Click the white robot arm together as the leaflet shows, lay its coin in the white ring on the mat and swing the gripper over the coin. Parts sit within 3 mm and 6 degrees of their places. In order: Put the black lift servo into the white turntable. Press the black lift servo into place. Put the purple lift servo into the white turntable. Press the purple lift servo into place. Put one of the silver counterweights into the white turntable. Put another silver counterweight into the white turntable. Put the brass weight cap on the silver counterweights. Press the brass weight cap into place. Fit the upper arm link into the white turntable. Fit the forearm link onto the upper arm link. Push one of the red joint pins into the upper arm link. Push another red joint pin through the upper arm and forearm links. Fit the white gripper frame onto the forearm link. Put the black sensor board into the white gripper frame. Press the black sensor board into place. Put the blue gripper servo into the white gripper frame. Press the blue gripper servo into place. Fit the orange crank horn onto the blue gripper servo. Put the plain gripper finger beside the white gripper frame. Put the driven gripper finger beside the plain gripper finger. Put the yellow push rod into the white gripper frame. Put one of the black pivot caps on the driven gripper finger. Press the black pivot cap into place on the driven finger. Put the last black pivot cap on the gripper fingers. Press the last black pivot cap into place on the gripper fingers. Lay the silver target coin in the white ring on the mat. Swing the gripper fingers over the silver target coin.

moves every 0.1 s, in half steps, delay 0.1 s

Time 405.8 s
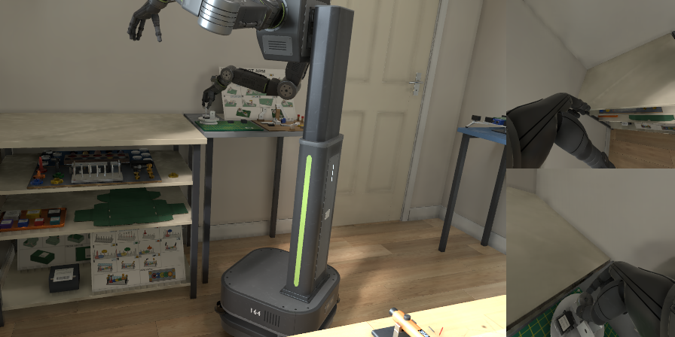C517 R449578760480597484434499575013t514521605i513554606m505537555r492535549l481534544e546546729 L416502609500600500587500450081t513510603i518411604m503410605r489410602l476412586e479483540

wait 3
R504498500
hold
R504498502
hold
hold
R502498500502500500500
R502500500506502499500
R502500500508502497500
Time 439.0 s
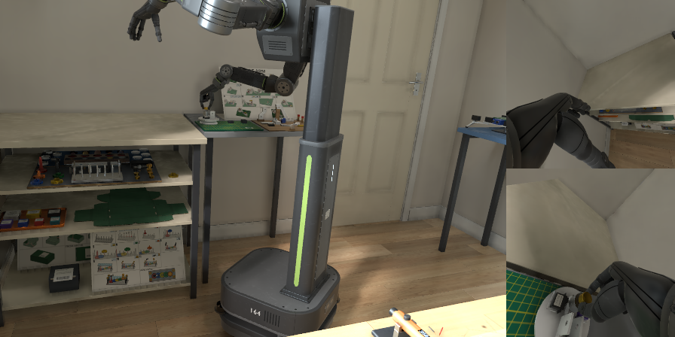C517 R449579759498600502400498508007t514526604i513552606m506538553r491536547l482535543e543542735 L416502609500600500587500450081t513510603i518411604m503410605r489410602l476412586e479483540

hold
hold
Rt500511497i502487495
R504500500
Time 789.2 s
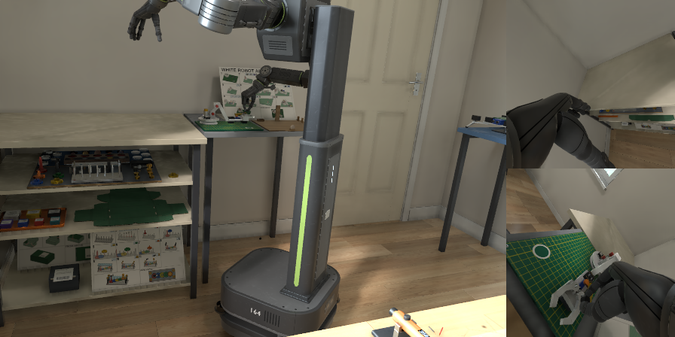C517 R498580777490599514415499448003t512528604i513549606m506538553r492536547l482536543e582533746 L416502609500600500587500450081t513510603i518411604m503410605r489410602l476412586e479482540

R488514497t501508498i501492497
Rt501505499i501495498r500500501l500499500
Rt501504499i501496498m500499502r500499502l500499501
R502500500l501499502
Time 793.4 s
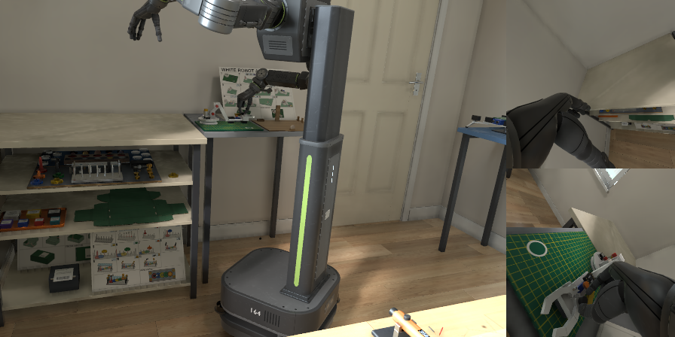C517 R494583776488598515417498445009t513525604i513554606m505537562r492533555l482532550e580535746 L416502609500600500587500450081t513510603i518411604m503410605r489410602l476412586e479482540

R483490490
R483496490
R487502493
R494510495
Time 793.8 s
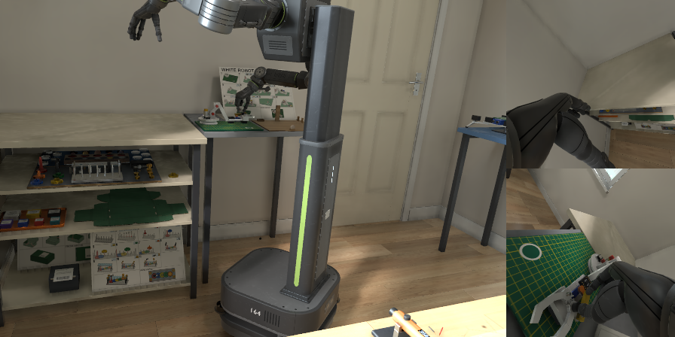C517 R492582775488598515417498445009t513525604i513554606m505537562r492533555l482532550e578535746 L416502609500600500587500450081t513510603i518411604m503410605r489410602l476412586e479482540

R498518496
R502522498
R502522498
R502520500t501500500
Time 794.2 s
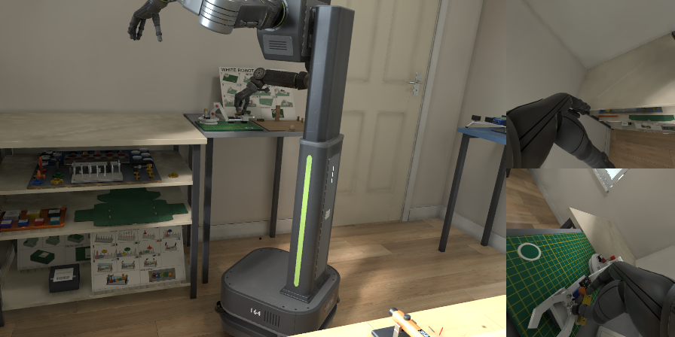C517 R491583774488598515416498445009t511524604i513554606m505537562r492533555l482532550e577535746 L416501608500600500587500450081t513510603i518411604m503410605r489410602l476412586e479482540

R500514502
R500502502
R500492504t504500501
R500484502
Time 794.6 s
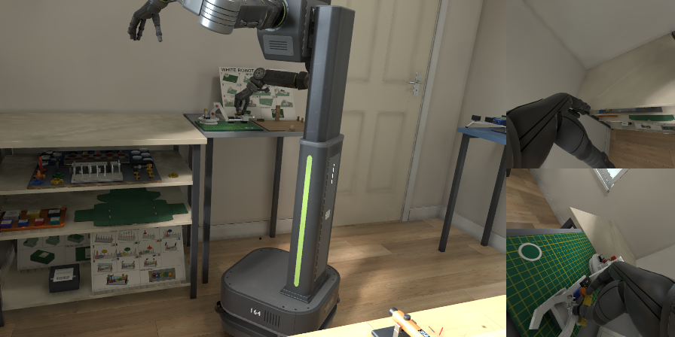C517 R491583774489598515416499445009t511524604i513554606m505537562r492533555l482532550e577535746 L416502608500600500587500450081t513510603i518411604m503410605r489410602l476412586e479482540

R502482502
hold
Rt499500500
hold
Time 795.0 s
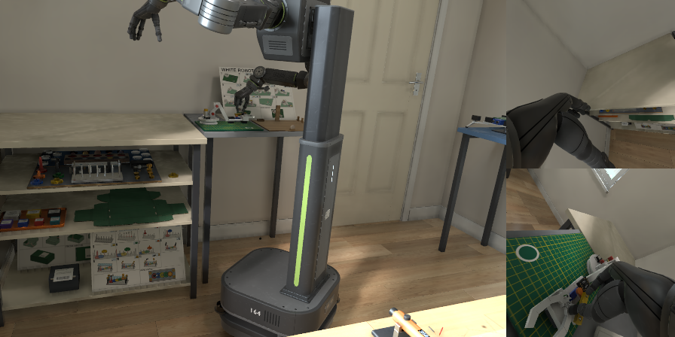C517 R491581774488598515417498445009t514524605i513554606m505537562r492533555l482532550e578535747 L416502609500600500587500450081t513510603i518411604m503410605r489410602l476412586e479482540

hold
hold
R502486500
R502472498
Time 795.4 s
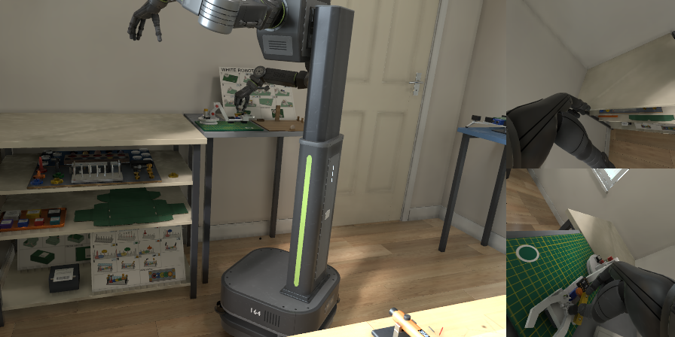C517 R491581774488598514417498445009t513524605i513554606m505537562r492533555l482532550e578535747 L416502609500600500587500450081t513510603i518411604m503410605r489410602l476412586e479482540

R502450498e514476525
R502436500e517468534
R502432500e517464536
R502436500e515464536
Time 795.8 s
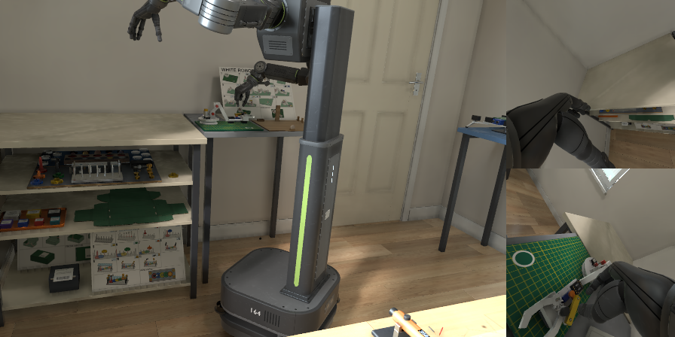C517 R491574774488598515416498445009t513524605i513554606m505537562r492533555l482532550e580532749 L416502609500600500587500450081t513510603i518411604m503410605r489410602l476412586e479482540

R502448500e513466531
R502460500e509468529
hold
R502486500
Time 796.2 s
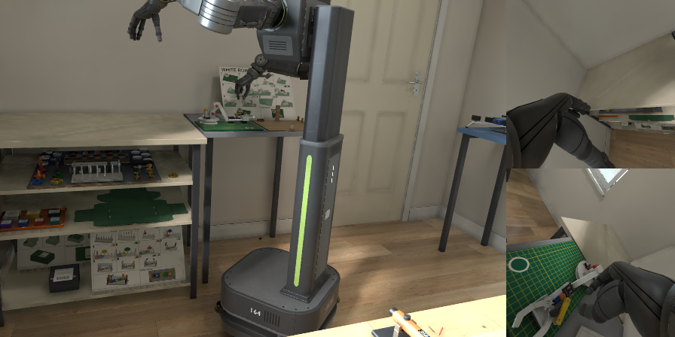C517 R491566774489598515417498445009t513524605i513554606m505537562r492533555l482532550e582527754 L416501609500600500587500450081t513510603i518411604m503410605r489410602l476412586e479482540

hold
hold
hold
hold
B499502500
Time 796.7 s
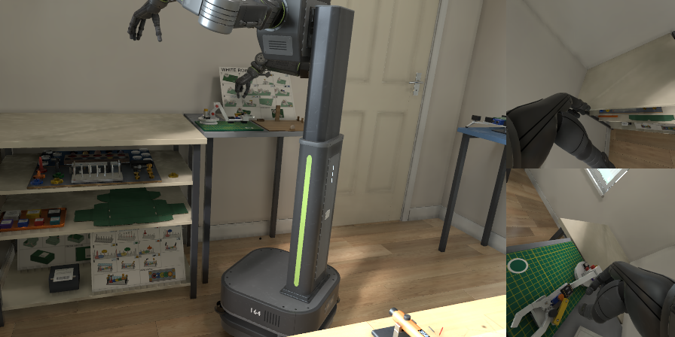C517 R491565774488598514417498445009t513524605i513554606m505537562r492533555l482532550e582525756 L416502609500600500587500450081t513510603i518411604m503410605r489410602l476412586e479482540

B496507500
B492516499
B488525498
B484533498
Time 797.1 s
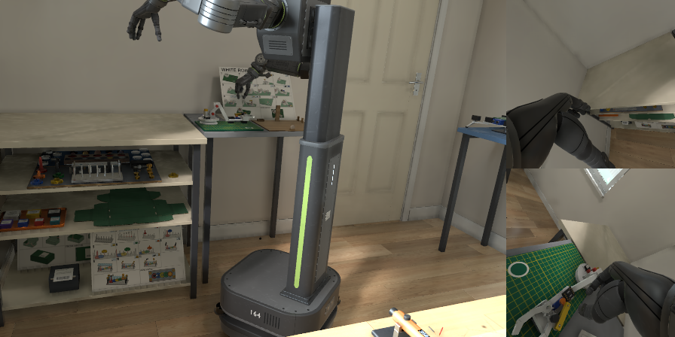C517 R491565771488598514416498445009t513524605i513554606m505537562r492533555l482532550e582525752 L416501606500600500586500450081t513510603i518411604m503410605r489410602l476412586e479482537

B480540498
B477547497
B474552496
B472557496
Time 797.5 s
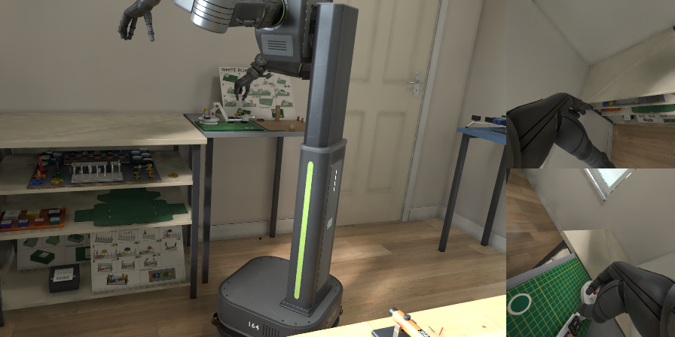C517 R491565751488598514416498446009t513524605i513554606m505537562r492533555l482532550e582525734 L414501586500600500586500449081t513510603i518411604m503410605r489410602l476412586e477482519

B470561496
R500498496 B469564496
B468565496
B468565496
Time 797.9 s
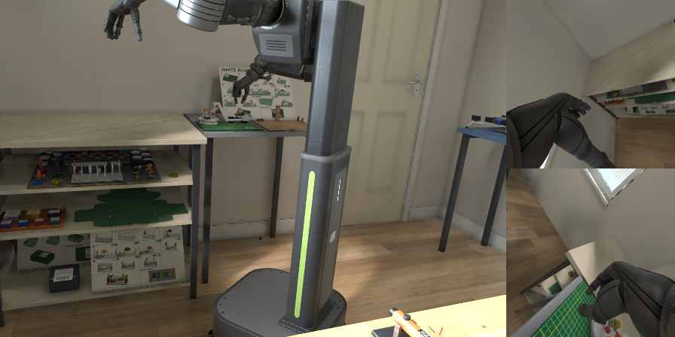C517 R490565723489598515415498447009t513524605i513554606m505537562r492533555l482532550e581525706 L411501559500600500585500448081t513510603i518411604m503410605r489410602l476412586e473482493

B468564496
B470562496
B471558496
B473554497
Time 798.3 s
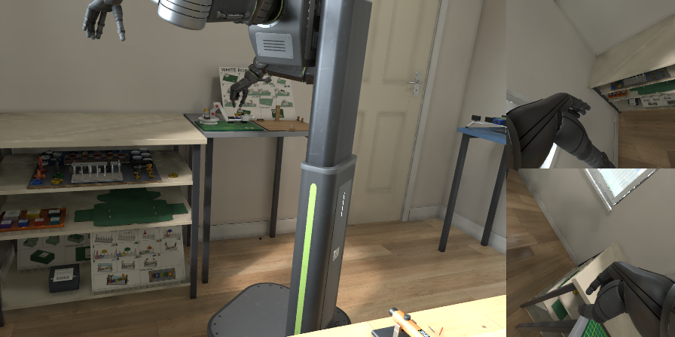C517 R489564694489598515415498448009t513524605i513554606m505537562r492533555l482532550e579525676 L408502531500600500585500447081t513510603i518411604m503410605r489410602l476412586e469482464

B476548497
B480542497
B483535497
B486527498
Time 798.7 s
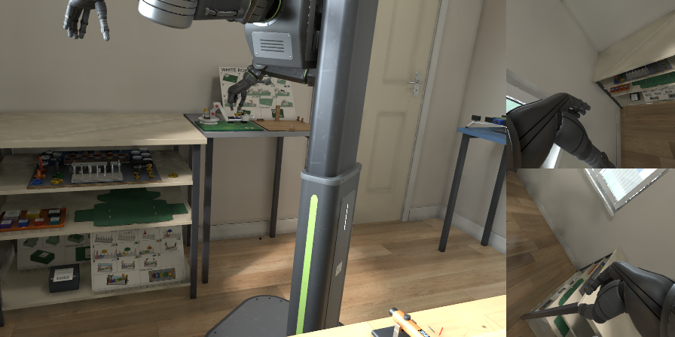C517 R488564672489598515414498449009t513524605i513554606m505537562r492533555l482532550e578525653 L406502510500600500584500446081t513510603i518411604m503410605r489410602l476412586e466482442

B490519499
B495510500
hold
hold
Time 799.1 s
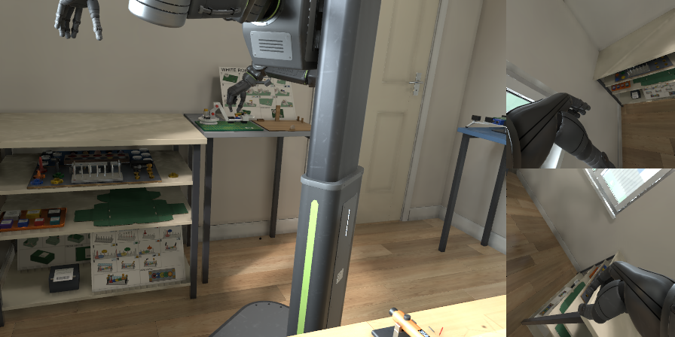C517 R487564665489598515414498449009t513524605i513554606m505537562r492533555l482532550e578525643 L405502503500600500584500446081t513510603i518411604m503410605r489410602l476412586e465482432

hold
hold
hold
R514500505502506502500t500498500i500502500
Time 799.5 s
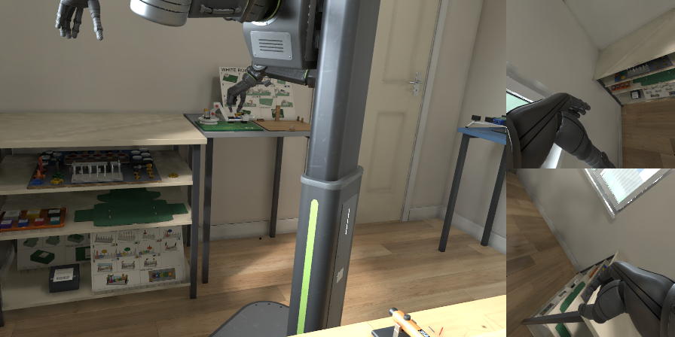C517 R487565666489598515414498449009t513524605i513554606m505537562r492533555l482532550e578525643 L405501504500600500584500446081t513510603i518411604m503410605r489410602l476412586e465482432

R528504519506512503500t500497500i500503500
R547510537508520505500
R562512548512528505500
R578516562516534506500
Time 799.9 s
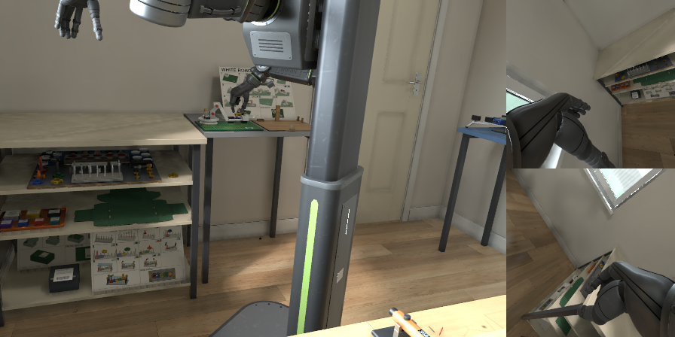C517 R491566669489598518411498455013t513522605i513557606m505537562r492533555l482532550e581525642 L405502504500600500584500446081t513510603i518411604m503410605r489410602l476412586e465482432

R590518569520540506500
R597520576522544506500
R601522580522548504500e556506443
R603522582522548504500
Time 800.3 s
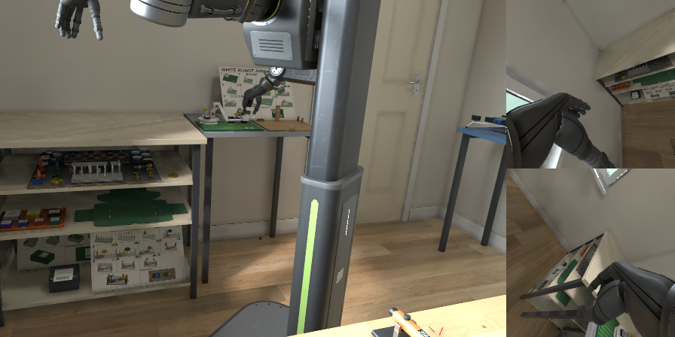C517 R505568680490595529403498474013t513521605i513557606m505537562r492533555l482532550e591523636 L405501503500600500584500446081t513510603i518411604m503410605r489410602l476412586e465482432

R603522582522548502500
R603524582524548500500
R603524582524548498500
R603524582524550496500
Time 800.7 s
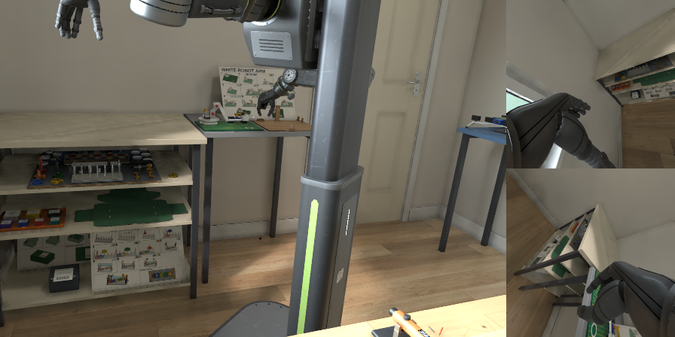C517 R520572693498591541400498499013t513521605i513557606m505537562r492533555l482532550e597525628 L405501504500600500584500446081t513510603i518411604m503410605r489410602l476412586e465482432

R603522582522550496500
R603524582523550494500
R599524582523548494500e477536472
R593522577521546492500e468538479
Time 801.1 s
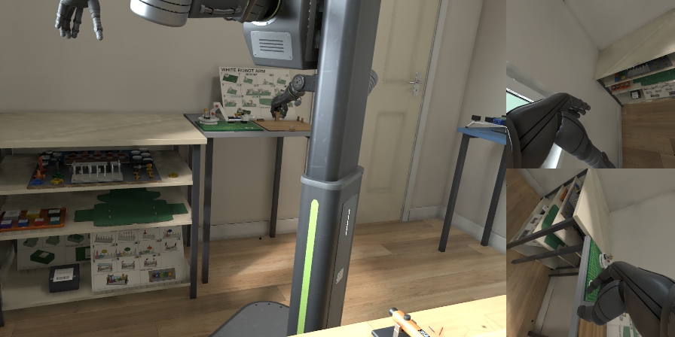C517 R537575707512585551403498525013t513521605i513557606m505537562r492533555l482532550e598528622 L405501504500600500584500446081t513510603i518411604m503410605r489410602l476412586e465482432

R586522570519542492500e463536484
R575518561515536491500e463530492
R563516552513532493500
R548512541511526495500
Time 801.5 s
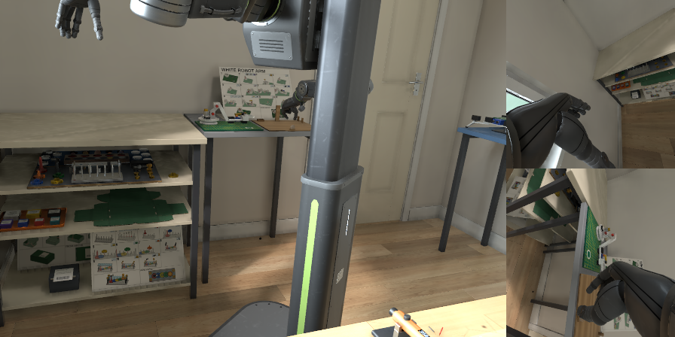C517 R550578718526580554411499545013t513521605i513557606m505537562r492533555l482532550e594533619 L405501504500600500584500446081t513510603i518411604m503410605r489410602l476412586e465482432

R537510532509520495500
R522506520
hold
hold
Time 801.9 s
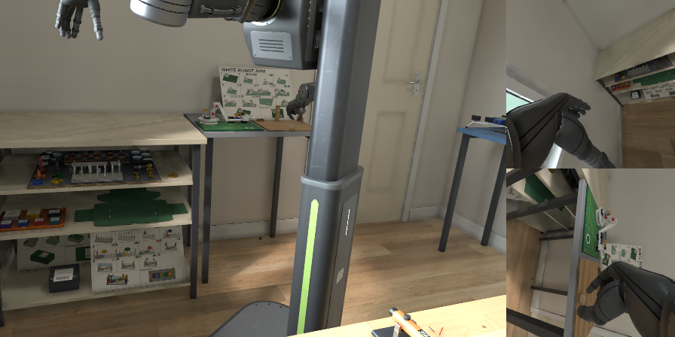C517 R556579723533577554416499554013t513521605i513557606m505537562r492533555l482532550e590535620 L405501504500600500584500446081t513510603i518411604m503410605r489410602l476412586e465482432

hold
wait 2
R502498500e473520487
Re444538479
Re414552472
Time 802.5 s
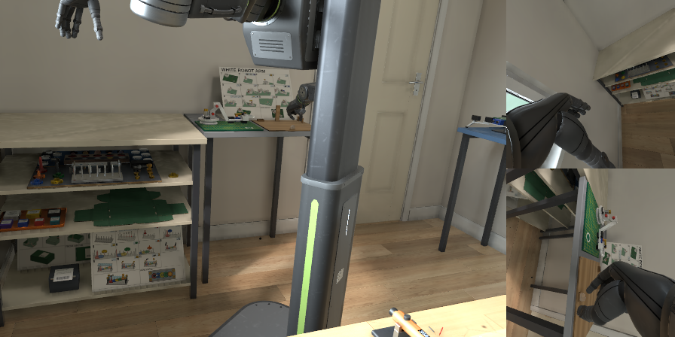C517 R557580723534577555416499554013t513521605i513557606m505537562r492533555l482532550e588536619 L405501504500600500584500446081t513510603i518411604m503410605r489410602l476412586e465482432

Re398552472
Re390546477
hold
Re444518493
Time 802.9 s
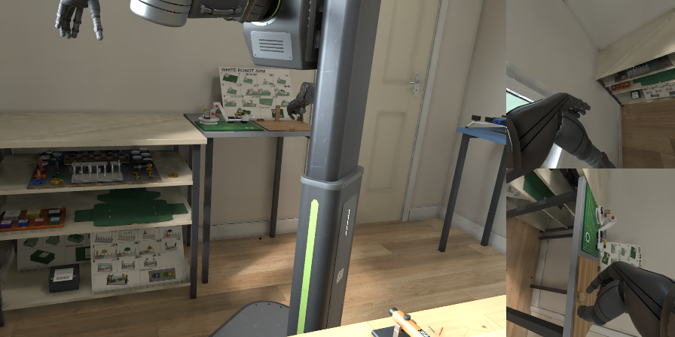C517 R557579723534577555416498554013t513521605i513557606m505537562r492533555l482532550e575544616 L405501504500600500584500446081t513510603i518411604m503410605r489410602l476412586e465482432

R500502498
hold
hold
hold
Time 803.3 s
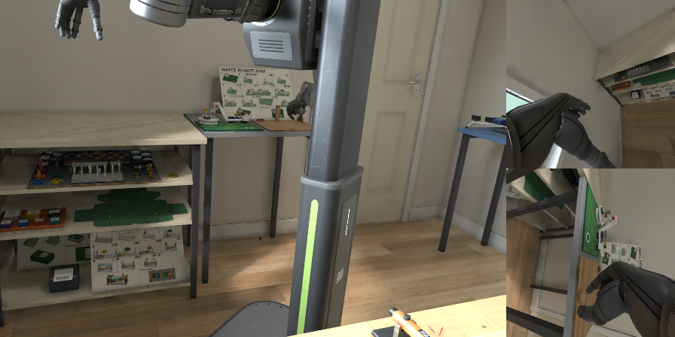C517 R556580723534577555416499554013t513521605i513557606m505537562r492533555l482532550e568546615 L405502504500600500584500446081t513510603i518411604m503410605r489410602l476412586e465482432

hold
R502502500 L502502500
R502506500 L502506500
R502514500e500514500 L502514500e500514500
R502522498e500526498 L502522498e500524500
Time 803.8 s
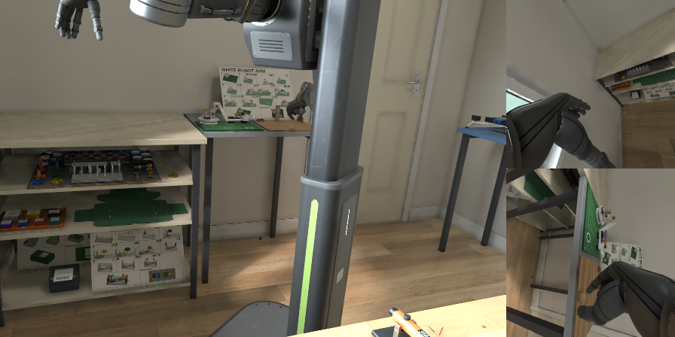C517 R556580723534577554416499554013t513521605i513557606m505537562r492533555l482532550e568546615 L405502504500600500584500446081t513510603i518411604m503410605r489410602l476412586e465482432

R502532498e500538498 L502532498e500536500
R502540500e500544500 L502540498e500544500
R502550500e500550500 L502548500e500550500
R502558500e500554500 L502556500e500556500
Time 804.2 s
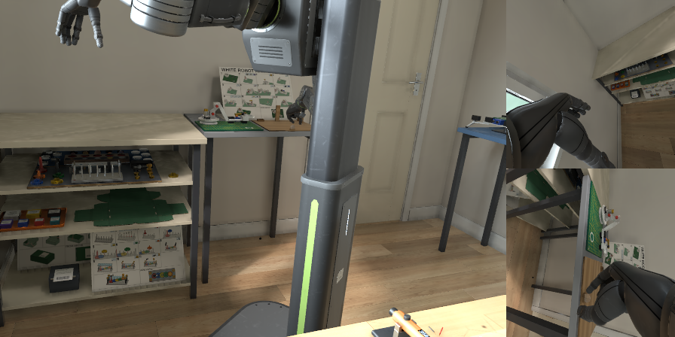C517 R557584723534577555416499554013t513521605i513557606m505537562r492533555l482532550e568551615 L405506504500600500584500446081t513510603i518411604m503410605r489410602l476412586e465487432

R502566500e500556500 L502564500e502560500
R500566500e500558500 L502566498e504560498
R500566500e500558500 L502564498e502560498
R500564498e500558500 L502564498e502560498
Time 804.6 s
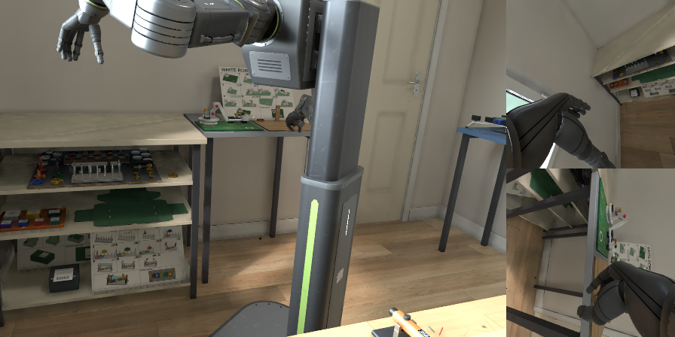C517 R557594723534577555416499554013t513521605i513557606m505537562r492533555l482532550e568559615 L405516504500600500584500446081t513510603i518411604m503410605r489410602l476412586e465495432

R502558498e500558498 L502556500e500558500
R502556498e500558498 L502556500e500558500
R502554500e500558500 L502554500e500558500
R502558500e500558500 L502558498e500558500
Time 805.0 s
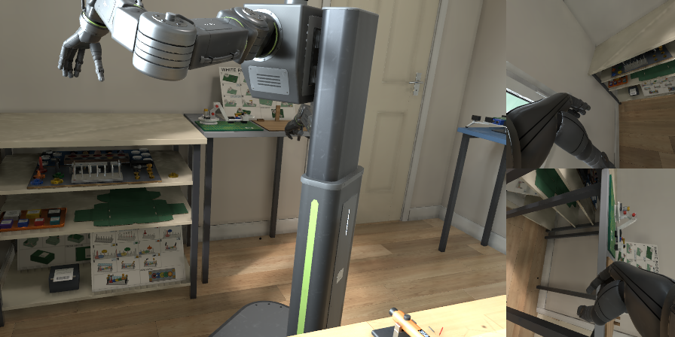C517 R556604723534577555416499554013t513521605i513557606m505537562r492533555l482532550e568568615 L405525504500600500584500446081t513510603i518411604m503410605r489410602l476412586e465505432

R502560500e500558500 L502558498e500558500
R502558500e500558500 L502558498e500558500
R502558500e500558500 L502558500e500558500
R502556500e500558500 L502556500e500558500
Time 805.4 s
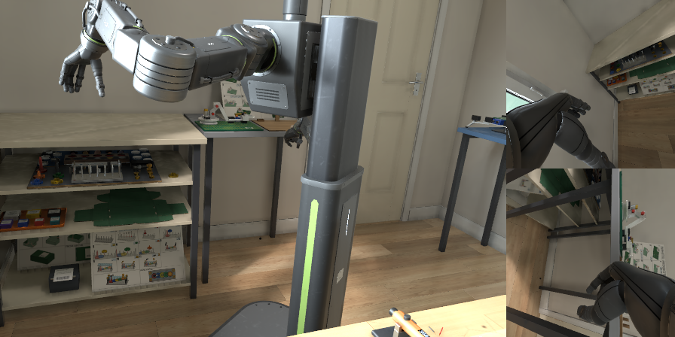C517 R557613723534577555416499554013t513521605i513557606m505537562r492533555l482532550e568577615 L405535503500600500584500446081t513510603i518411604m503410605r489410602l476412586e465514432

R500556500e500558500 L502556500e500558500
R500554498e500558498 L502554500e500558500
R500554498e500558498 L502554500e500556500
R502558498e500558498 L502558500e500558500
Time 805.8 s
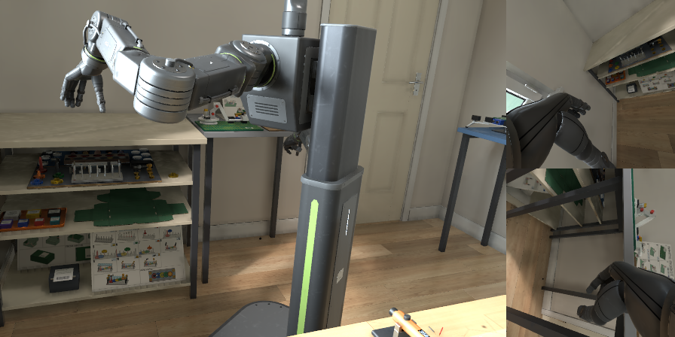C517 R556622723534577555416499554013t513521605i513557606m505537562r492533555l482532550e568586615 L405544504500600500584500446081t513510603i518411604m503410605r489410602l476412586e465523432

R502558500e500558500 L502558498e500558500
R502558500e500558500 L502556498e500558500
R502556500e500558500 L502554498e500558500
R502558500e500558500 L502558500e500558500
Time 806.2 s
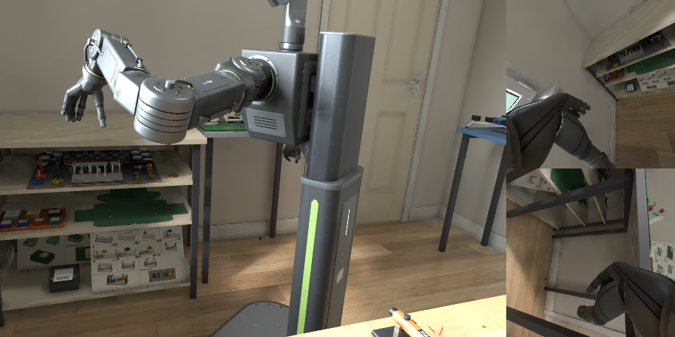C517 R557631723534577555416499554013t513521605i513557606m505537562r492533555l482532550e568595615 L405553504500600500584500446081t513510603i518411604m503410605r489410602l476412586e465532432

R502558500e500558500 L502558500e500558500
R500558500e500558500 L502556500e500558500
R500558500e500558500 L502558500e500558500
R500556500e500558500 L502556498e500558500
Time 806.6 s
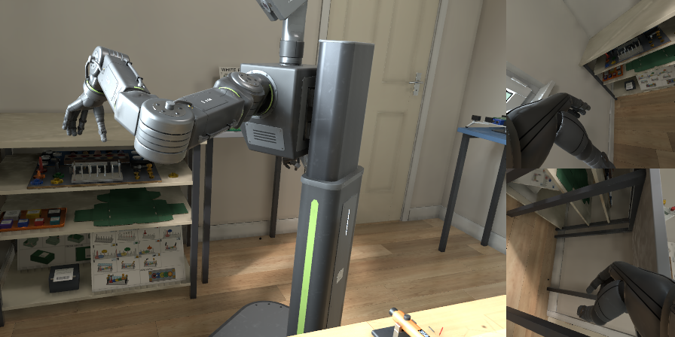C517 R557640723534577555416499554013t513521605i513557606m505537562r492533555l482532550e568604615 L405562504500600500584500446081t513510603i518411604m503410605r489410602l476412586e465541432

R502558498e500558498 L502558498e500558500
R502556498e500558498 L502554498e500558500
R502556498e500558498 L502556500e500558500
R500556500e500558500 L502556500e500558500
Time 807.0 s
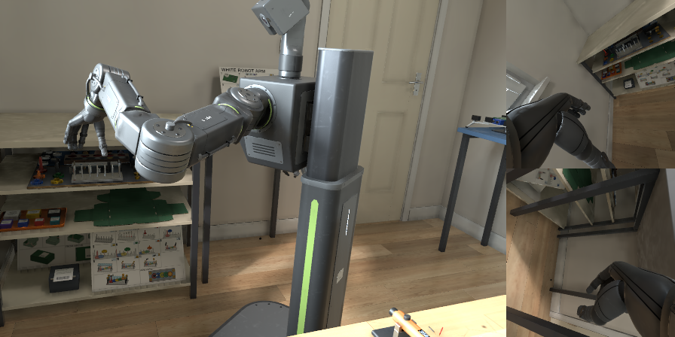C517 R557649723534577555416499554013t513521605i513557606m505537562r492533555l482532550e568613615 L405571503500600500584500446081t513510603i518411604m503410605r489410602l476412586e465550432

R500556500e500558500 L502556500e500558500
R500558500e500558500 L502558500e500558500
R502556500e500558500 L500556500e500558500
R502560500e500558500 L500558500e500558500
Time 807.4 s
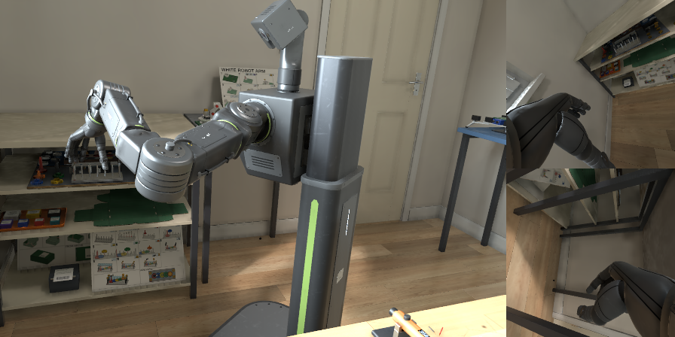C517 R556657723534577555416499554013t513521605i513557606m505537562r492533555l482532550e568622615 L405579504500600500584500446081t513510603i518411604m503410605r489410602l476412586e465559432

R502558500e500558500 L500556498e500558500
R500558500e500558500 L502556498e500558500
R500556500e500558500 L502556498e500558500
R500556500e500558500 L502556500e500558500
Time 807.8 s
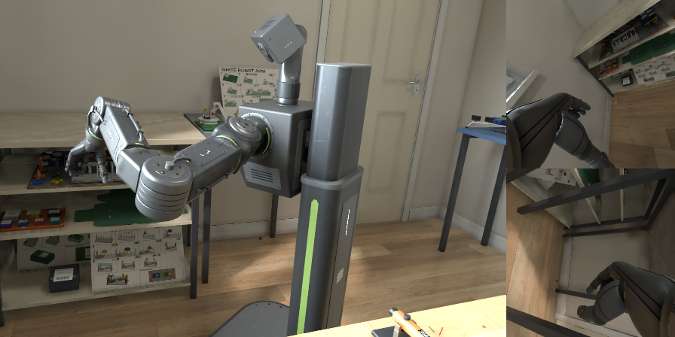C517 R557667723534577555416499554013t513521605i513557606m505537562r492533555l482532550e568631615 L405588504500600500584500446081t513510603i518411604m503410605r489410602l476412586e465568432

R502554500e500558500 L502554500e498558500
R502548500e500558500 L502548500e496556502
R502540500e500554500 L502540500e496550502
R500532500e500542500 L502530500e498540502
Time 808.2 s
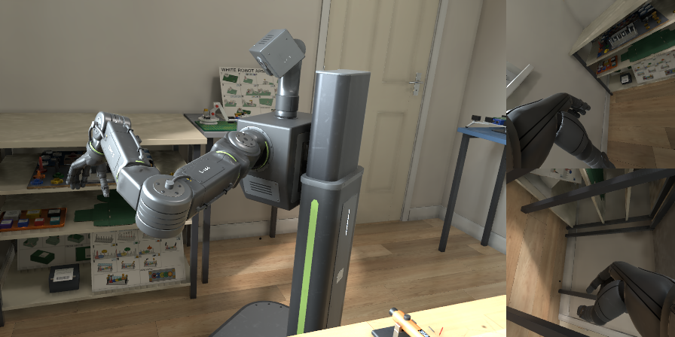C517 R557675723534577555416499554013t513521605i513557606m505537562r492533555l482532550e568640615 L405597504500600500584500446081t513510603i518411604m503410605r489410602l476412586e465576432

R500522500e500528498 L500522500e498526500
hold
hold
hold
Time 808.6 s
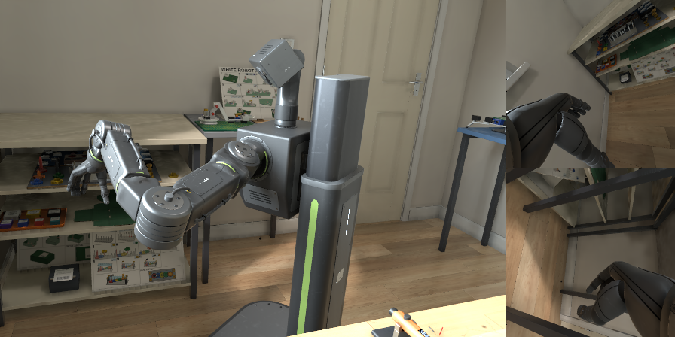C517 R557679723534577555416499554013t513521605i513557606m505537562r492533555l482532550e568646615 L405601504500600500584500446081t513510603i518411604m503410605r489410602l476412586e465582432

hold
hold
R502504498 L502502498
R502510498e500508498 L502508498e500510500
R500516500e500516500 L502516498e500518500
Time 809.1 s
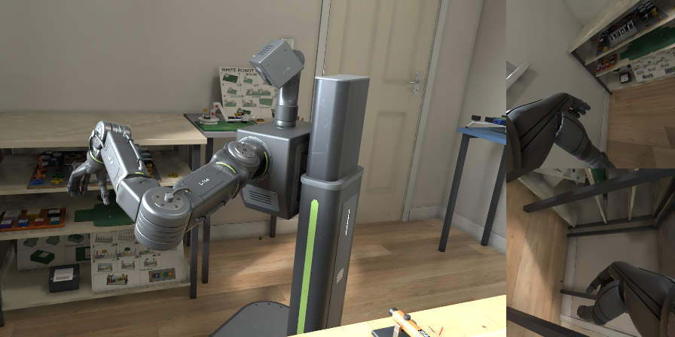C517 R557680723534577555416499554013t513521605i513557606m505537562r492533555l482532550e568646615 L405602504500600500584500446081t513510603i518411604m503410605r489410602l476412586e465582432

R500524500e500526500 L502524500e500528500
R500532500e500536500 L502532500e500534500
R502542500e500544500 L502542500e500542500
R502552500e500552500 L502550500e500550500
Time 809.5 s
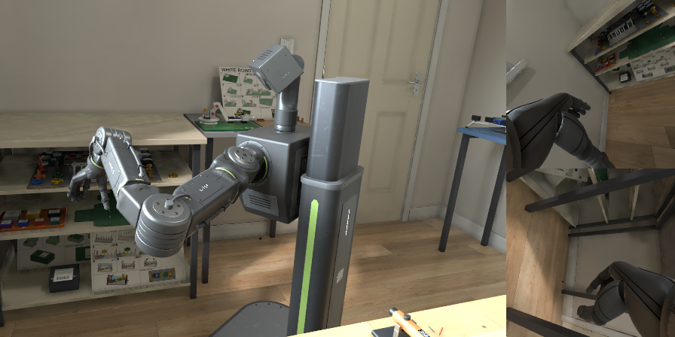C517 R557684723534577555416499554013t513521605i513557606m505537562r492533555l482532550e568649615 L405606504500600500584500446081t513510603i518411604m503410605r489410602l476412586e465585432

R500560500e500556500 L500558500e500558500
R500566500e500558500 L500566500e502560500
R500568500e500558500 L500568498e504562498
R502566500e500558500 L502566498e504560498
